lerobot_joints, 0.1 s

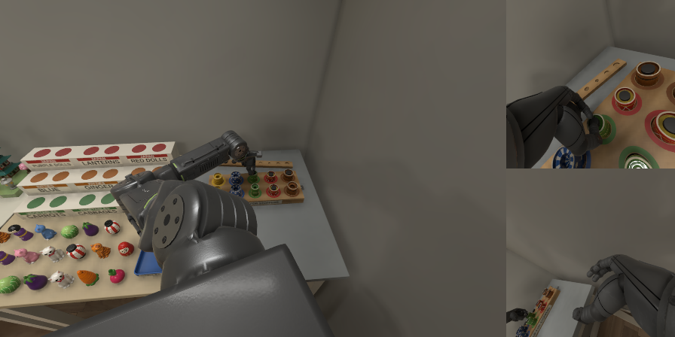R joints -5 50 -47 136 15 -18 111, 308 -3 148, -8 99 -14, 97 4 -25, 55, tips 12 6 104, 20 73 106, 6 73 105, -9 34 55, -18 32 50. L joints -47 45 50 104 51 -62 45, 279 601 69, 10 -25 -96, -53 -84 16, 5, tips 15 -26 91, 15 -49 92, 6 -38 53, -9 -35 48, -18 -34 43. Torso joints 753. Base. Head 69 44. Camera 80 78 628, 26 67 -69, 93 -36 0
{"right_j1.pos": -4.5, "right_j2.pos": 50.4, "right_j3.pos": -46.8, "right_j4.pos": 136.3, "right_j5.pos": 14.8, "right_j6.pos": -17.6, "right_j7.pos": 110.6, "right_grip.pos": 68, "right_thumb_x.pos": 12.4, "right_thumb_y.pos": 5.5, "right_thumb_z.pos": 104.3, "right_index_x.pos": 20.2, "right_index_y.pos": 73.2, "right_index_z.pos": 105.6, "right_middle_x.pos": 5.5, "right_middle_y.pos": 72.7, "right_middle_z.pos": 105.1, "right_ring_x.pos": -8.6, "right_ring_y.pos": 33.5, "right_ring_z.pos": 55.5, "right_little_x.pos": -18.1, "right_little_y.pos": 32.4, "right_little_z.pos": 50.4, "left_j1.pos": -47.2, "left_j2.pos": 44.9, "left_j3.pos": 49.9, "left_j4.pos": 104.3, "left_j5.pos": 50.8, "left_j6.pos": -62.1, "left_j7.pos": 44.7, "left_grip.pos": 6, "left_thumb_x.pos": 14.6, "left_thumb_y.pos": -25.6, "left_thumb_z.pos": 90.8, "left_index_x.pos": 15.1, "left_index_y.pos": -48.7, "left_index_z.pos": 92.3, "left_middle_x.pos": 5.5, "left_middle_y.pos": -37.7, "left_middle_z.pos": 53.2, "left_ring_x.pos": -8.7, "left_ring_y.pos": -34.5, "left_ring_z.pos": 47.7, "left_little_x.pos": -18.1, "left_little_y.pos": -34.2, "left_little_z.pos": 43.4, "t1.pos": 753.0, "forward.pos": 0.0, "left.pos": 0.0, "turn_left.pos": 0.0, "pan.pos": 69.2, "tilt.pos": 43.8}

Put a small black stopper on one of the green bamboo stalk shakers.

{"right_j1.pos": -4.5, "right_j2.pos": 50.4, "right_j3.pos": -46.7, "right_j4.pos": 136.3, "right_j5.pos": 14.8, "right_j6.pos": -17.6, "right_j7.pos": 110.6, "right_grip.pos": 68, "right_thumb_x.pos": 12.4, "right_thumb_y.pos": 5.3, "right_thumb_z.pos": 104.3, "right_index_x.pos": 20.2, "right_index_y.pos": 73.4, "right_index_z.pos": 105.6, "right_middle_x.pos": 5.5, "right_middle_y.pos": 72.2, "right_middle_z.pos": 105.0, "right_ring_x.pos": -8.6, "right_ring_y.pos": 33.6, "right_ring_z.pos": 54.9, "right_little_x.pos": -17.9, "right_little_y.pos": 32.3, "right_little_z.pos": 50.5, "left_j1.pos": -47.6, "left_j2.pos": 42.9, "left_j3.pos": 49.0, "left_j4.pos": 107.8, "left_j5.pos": 43.4, "left_j6.pos": -60.4, "left_j7.pos": 47.3, "left_grip.pos": 0, "left_thumb_x.pos": 14.6, "left_thumb_y.pos": -27.1, "left_thumb_z.pos": 89.9, "left_index_x.pos": 15.6, "left_index_y.pos": -46.2, "left_index_z.pos": 91.3, "left_middle_x.pos": 5.5, "left_middle_y.pos": -37.7, "left_middle_z.pos": 53.1, "left_ring_x.pos": -8.9, "left_ring_y.pos": -34.7, "left_ring_z.pos": 47.4, "left_little_x.pos": -17.8, "left_little_y.pos": -34.2, "left_little_z.pos": 43.4, "t1.pos": 753.0, "forward.pos": 0.0, "left.pos": 0.0, "turn_left.pos": 0.0, "pan.pos": 69.1, "tilt.pos": 43.8}
